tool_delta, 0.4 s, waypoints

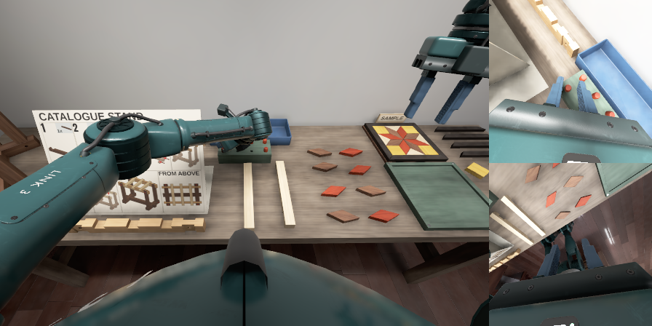R 348 222 327, -9 97 -24, 94 0 -34, 43. L -71 458 509, -51 71 49, 70 0 71, 27. Base. Head 0 48. Camera 1350, 0 74 67, 100 0 0

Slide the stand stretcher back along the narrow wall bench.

R500500500 L480500521500499500500 B500500500 E500499
